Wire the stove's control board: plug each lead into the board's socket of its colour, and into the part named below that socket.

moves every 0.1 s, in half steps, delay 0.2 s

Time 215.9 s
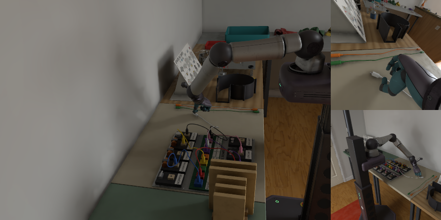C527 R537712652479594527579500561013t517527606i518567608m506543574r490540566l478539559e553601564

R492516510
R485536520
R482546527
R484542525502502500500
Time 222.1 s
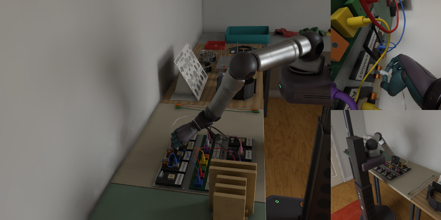C527 R498705558436569534445490417003t519534606i518558608m506545563r490543556l478542551e565598520

Rr500500501
R505502503
R511508503
R517514502
R516516498
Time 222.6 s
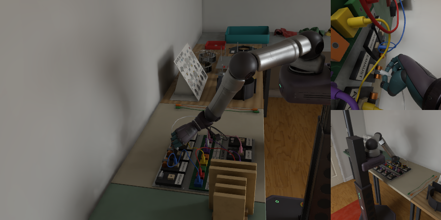C527 R498706558436569534445490417002t519534606i518558608m506544564r490543557l478542552e565598520

R511514495
R509508494
R513502493
R518500489
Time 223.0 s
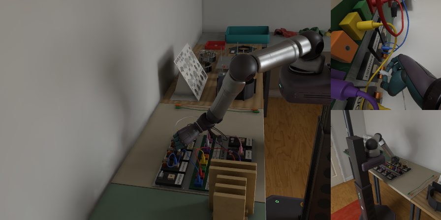C527 R500708558436569534445490417002t519534606i518558608m506544565r490543557l478542552e565600520

R518500489i501495497
Rt501504498m500501499r500500499
Ri501494497
Rt500505498l500500499
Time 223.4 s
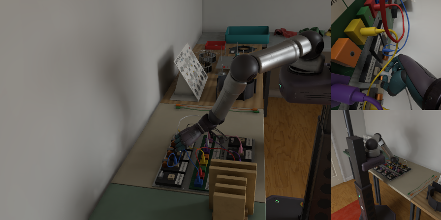C527 R502709556436569534445490417002t518534606i518558608m506544565r490543557l478542552e566600519

Rt500503499i501495498
Rt500504499
Rt500506498i501493497l500500501
R502500500t501511495i502488494m500499501r500500501l501500501
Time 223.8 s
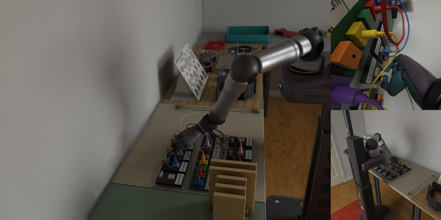C527 R503709556436569534445490417002t518534606i518558608m506545564r490543557l478542551e566600518

Rt502517490i504483489
R502500500t502513493i503487492m501500500r500500499
R502504500t502516491i503484490m500501499l500500499
R502512500t502519489i504482488
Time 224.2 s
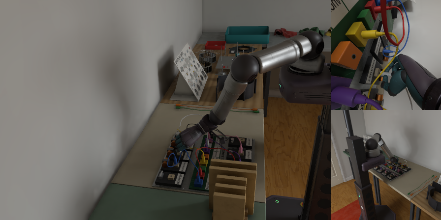C527 R503709556436569534445490417002t517534606i518557608m506544564r490543557l478542552e566600518

R504520499t503521487i505480486
R504522499501498504500t504524485i505477483
R504520501t505526483i506475481r500501500
R502516501500500498500t505527482i506475480
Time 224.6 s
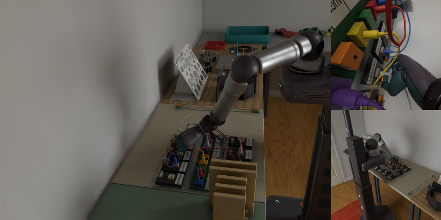C527 R503710556436569534445490417002t516534606i518557608m506545563r490543556l478541551e566601519

R500514502496500491500m500500499
R502512501496500493500
R502512501500500500500
R502508501
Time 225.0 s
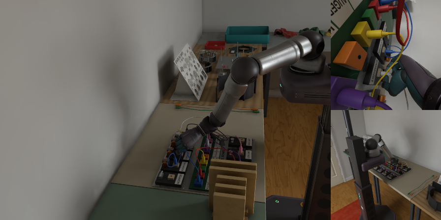C527 R503711556436569533446490417001t515535605i518558609m506545563r490543556l478541551e566602519

R502502500e508512490
R502500500e504502493
R502498500e503500495
Ri507474479
